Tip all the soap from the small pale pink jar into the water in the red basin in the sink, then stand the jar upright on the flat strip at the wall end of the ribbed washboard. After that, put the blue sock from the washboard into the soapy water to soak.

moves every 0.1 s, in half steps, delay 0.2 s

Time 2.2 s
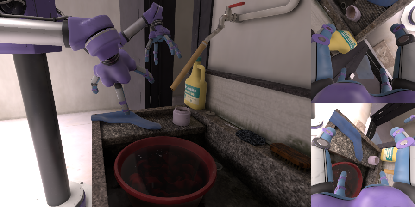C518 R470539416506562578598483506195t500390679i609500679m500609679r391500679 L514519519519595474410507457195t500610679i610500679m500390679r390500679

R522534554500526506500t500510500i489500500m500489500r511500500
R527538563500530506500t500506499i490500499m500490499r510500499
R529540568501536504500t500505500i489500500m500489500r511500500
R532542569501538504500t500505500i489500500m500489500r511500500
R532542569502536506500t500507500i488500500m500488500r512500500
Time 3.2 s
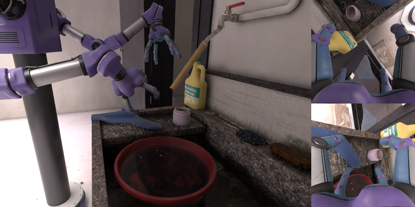C518 R485558447540563567588493453139t500417679i575500679m500576679r424500679 L514519519519595475410507457195t500610679i610500679m500390679r390500679

R536532556499536509500t500509500i496500500m500496500r504500500
R539528554499536509500t500509500
R541524547499536509500t500503500i493500499m500493499r507500499
R541520539499536511500t500512498i479500496m500479496r521500496
R541514528500536513500t500504499i495500499m500495499r505500499
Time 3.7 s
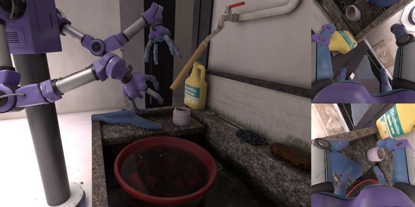C518 R496566462554566551569499428116t500431679i566500679m500567679r433500679 L514519519519595475410507457195t500610679i610500679m500390679r390500679

R541510520503536514500t500501500i506500501m500506501r494500501
R539506510504536513500t500497501
R537502502506536513500
R534500495508534512500
R528500490510534509500
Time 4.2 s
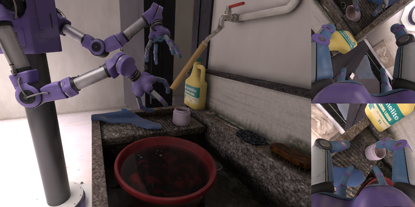C518 R507569467560572534541509409110t500434679i564500679m500564679r436500679 L514519519519595475410507457195t500610679i610500679m500390679r390500679

R526498489511534509500
R523498488513534508500
R523500486513534506500
R520500489514534504500
R518500492516534503500
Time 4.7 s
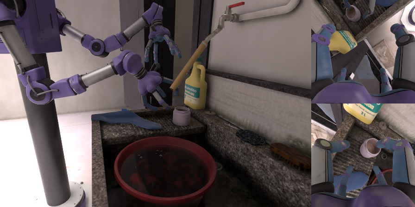C518 R515569464562575523509523403111t500434679i565500679m500565679r435500679 L514519519519595474410507457195t500610679i610500679m500390679r390500679

R514504491518532502500
R512504492518532502500
R511504494517532501500
R511506496516530499500
R508508497515526499500
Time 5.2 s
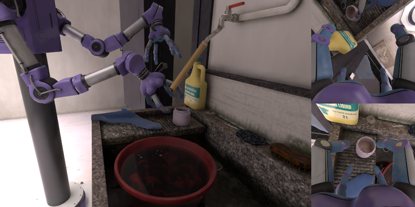C518 R519570461565574516481536409112t500434679i565500679m500565679r435500679 L514519519519595474410507457195t500610679i610500679m500390679r390500679

R506506500513522500500
R504504501510518499500
R503504501506512498500
hold
hold
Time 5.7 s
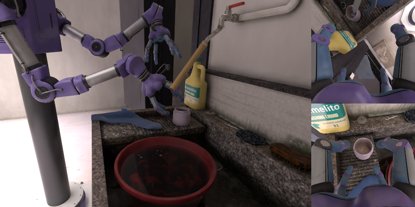C518 R521571460569572509460548422112t500434679i565500679m500565679r435500679 L514519519519595474410507457195t500610679i610500679m500390679r390500679

hold
R517518501500500506500
R532536502500500513500
R541546503498500513500
R539544504498500513500
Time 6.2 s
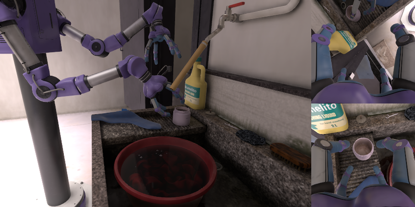C518 R524574461567574509458548423112t500434679i565500679m500565679r435500679 L514519519520595474410507457195t500610679i610500679m500390679r390500679

R535540503498500513500
R530534502499500511500
R522524503500500506500
R518516502499500504500
R509510501
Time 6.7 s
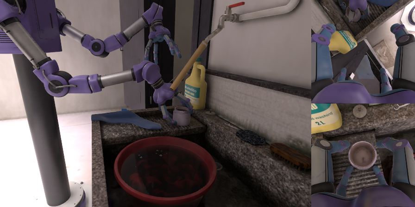C518 R533585462558581508453542422112t500434679i565500679m500565679r435500679 L514519519520595475410507457195t500610679i610500679m500390679r390500679

hold
hold
Rt500505500i495500500m500495500r505500500
hold
Rt500505500i495500500m500495500r505500500
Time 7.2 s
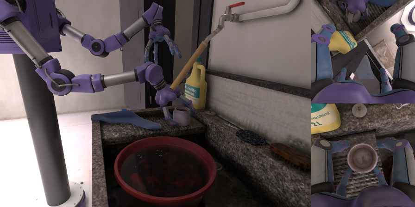C518 R534587462557582508452541422111t500434679i565500679m500565679r435500679 L514519519519595474410507457195t500610679i610500679m500390679r390500679

Rt500505500i495500500m500495500r505500500
Rt500505500i495500500m500495500r505500500
Rt500505500i495500500m500495500r505500500
Rt500505500i495500500m500495500r505500500
Rt500499500i495500500m500499500r501500500
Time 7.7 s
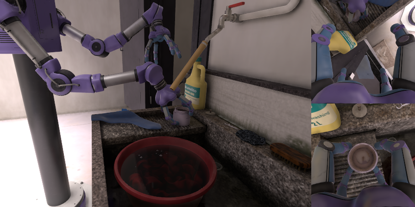C518 R534587462557582508452541422095t500443679i558500679m500558679r442500679 L514519519519595474410507457195t500610679i610500679m500390679r390500679

Rt500503499i496500499m500496499r504500499
Rt500508498i490500497m500489497r511500497
Rt500513496i483500495m500482495r518500495
Rt500513497i482500495m500481495r519500495
R500498500
R500494500
R500486500
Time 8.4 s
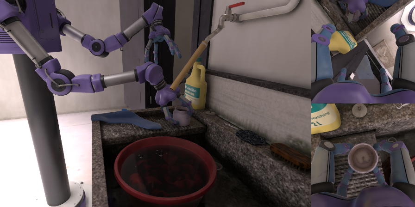C518 R534587462557582508452541422090t500445678i554500678m500555678r444500678 L514519519519595474410507457195t500610679i610500679m500390679r390500679

R498474501
R496464499
R489460499
R487464498
R487470498
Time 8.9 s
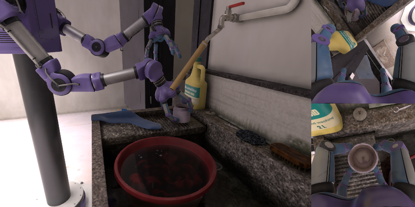C518 R534583462557582508452541422090t500446678i554500678m500555678r445500678 L514519519519595474410507457195t500610679i610500679m500390679r390500679

R491478499
R494490500
hold
R500500500
hold
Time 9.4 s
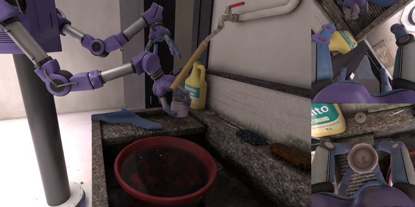C518 R531575461557582508452541422090t500446678i554500678m500555678r445500678 L514519519519595474410507457195t500610679i610500679m500390679r390500679

R496498501500498500500
R475494506501494504500
R451490512503488508500
R430492511502480512500
R418496502497474516500
R416498490493472517500
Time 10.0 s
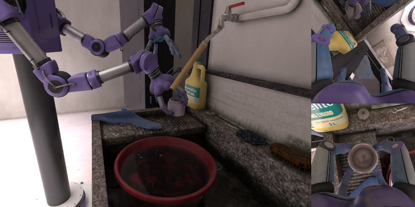C518 R525574463554583511455540420090t500446678i554500678m500555678r445500678 L514519519519595474410507457195t500610679i610500679m500390679r390500679

R419500479494470519500
R428502467492468520500
R437504458492466520500
R447506448490468520500
R455504441487468519500
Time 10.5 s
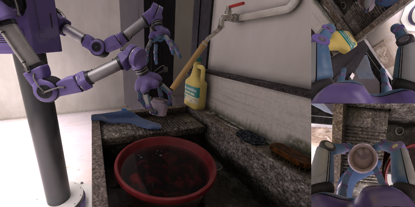C518 R503573460538591518472530409090t500446678i554500678m500555678r445500678 L514519519519595474410507457195t500610679i610500679m500390679r390500679

R464504436487468519500
R470506430487470517500
R479506425485470518500
R483506424482470516500
R490508421482470515500
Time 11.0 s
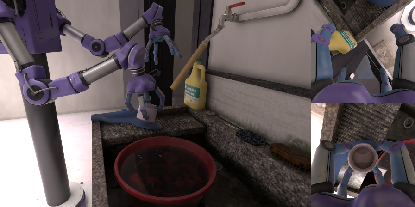C518 R491575444517597516497517402090t500446678i554500678m500555678r445500678 L514519519519595474410507457195t500610679i610500679m500390679r390500679

R493510418480472515500
R499508416479472513500
R504508417479472511500
R510508416477474512500i483501496m499482496r518499496
R514510415476474510500
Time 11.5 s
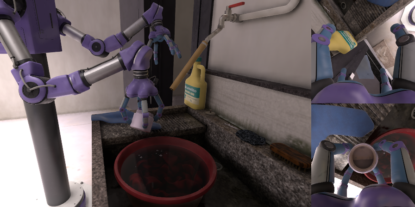C518 R487578422501600502523501403090t500446678i554500678m500555678r445500678 L514519519520595474410507457195t500610679i610500679m500390679r390500679

R516510416475474508500
R517508418473474507500
R520508422472476505500
R523508423472476503500
R526508426470476504500
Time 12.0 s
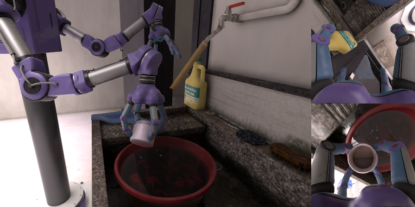C518 R491580398494598479547484413090t500446678i554501678m499555679r444500679 L514519519520595474410507457195t500610679i610500679m500390679r390500679

R527508430469478502500
R527508436468478500500
R525508441468478498500
R525506447467480496500
R525504454465482497500i484499496m500482495r519500495
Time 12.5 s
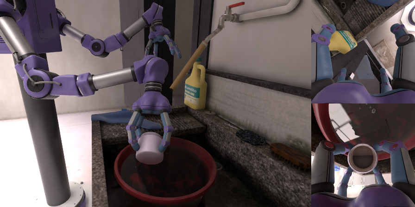C518 R497582377497588453565466432090t500446678i554501678m499555679r444500679 L514519519520595474410507457195t500610679i610500679m500390679r390500679

R521502463465484495500
R518500473466484494500
R514498478468486494500
R512498485468488494500
R509496495468490494500
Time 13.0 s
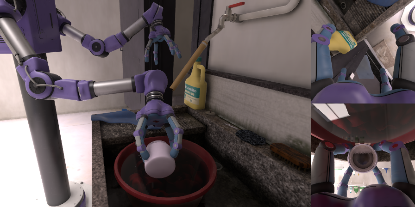C518 R504583364507570429574448456090t500445679i554500678m500555679r445500679 L514519519519595474410507457195t500610679i610500679m500390679r390500679

R507492502470490491500
R505490509470492491500
R500490513468492492500
R498488520468494494500
R495484523470496493500
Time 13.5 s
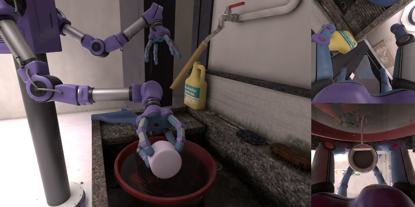C518 R506580362517547413573435479090t500445679i554500678m500555679r445500679 L514519519519595474410507457195t500610679i610500679m500390679r390500679

R494482527470496491500
R491480530468498492500
R491478535470500491500
R491476537472500492500
R489478531475500496500
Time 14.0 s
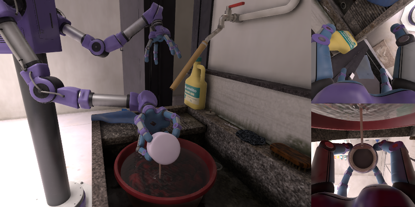C518 R505575368523519405569428502090t500445679i554500678m500555679r445500679 L514519519519595475410507457195t500610679i610500679m500390679r390500679

R491484524480500496500
R496490514
hold
R500498500
hold
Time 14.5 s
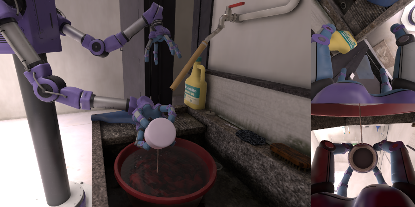C518 R503569376523499403566426516090t500445679i554500678m500555679r445500679 L514519519519595474410507457195t500610679i610500679m500390679r390500679

hold
hold
hold
hold
hold
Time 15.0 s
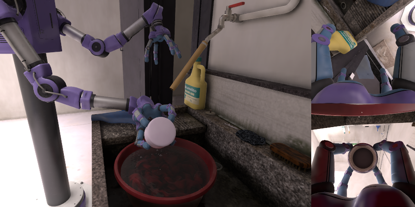C518 R503569376523499403566427516090t500445679i554500678m500555679r445500679 L514519519519595474410507457195t500610679i610500679m500390679r390500679

hold
hold
hold
Ri484499496m501482495r519501495
hold
